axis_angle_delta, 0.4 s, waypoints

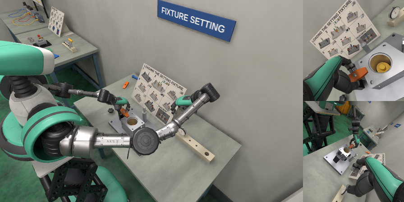R 519 -356 307, 0 0 -100, -19 98 0, 44, tips 15 17 124, 24 76 125, 7 77 125, -10 40 66, -21 39 59. L 413 13 125, 1 3 -100, -100 1 -1, 29, tips 15 -25 125, 24 -69 125, 7 -69 126, -10 -42 56, -22 -42 51. Base. Camera 8 -691 963, 50 53 -68, 73 -68 0

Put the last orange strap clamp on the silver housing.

right position: 0.0 0.0 0.0; gripper: 4.5; thumb: 0.0 0.0 0.0; index: 0.0 0.0 0.0; middle: 0.0 0.0 0.0; ring: 0.0 0.0 0.0; little: 0.0 0.0 0.0
left position: 0.0 0.0 0.0; gripper: 4.0; thumb: 0.0 0.6 0.0; index: 0.0 -0.6 0.0; middle: 0.0 -0.5 -0.1; ring: 0.0 0.1 0.4; little: 0.1 0.2 0.5
base: 0.0 0.0 0.0
